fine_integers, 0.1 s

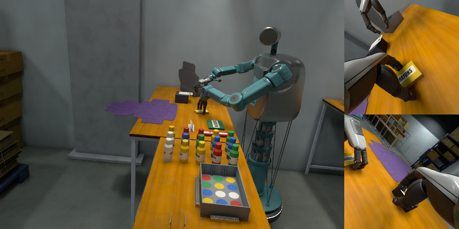R 498 -295 108, 24 10 -96, 89 37 26, 30, tips 15 24 124, 21 69 125, 4 69 125. L 475 -73 14, 0 0 -100, -30 95 0, 82, tips 15 2 125, 21 -95 125, 4 -95 125. Base. Camera 585 1820 658, 6 -94 -34, -99 -8 6
49800,-29522,10783,16526,24769,3332,3033,1496,2406,12421,2071,6931,12516,413,6948,12534,47460,-7321,1418,-4785,31006,-51,8209,1509,218,12455,2135,-9499,12525,430,-9483,12507,0,0,0

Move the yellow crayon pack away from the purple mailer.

49815,-29526,10766,16526,24771,3333,3021,1512,2415,12422,2075,6937,12514,389,6889,12528,47441,-7275,1318,-4795,31026,15,6915,1509,-582,12455,2135,-8599,12525,430,-8583,12507,-1,-6,0
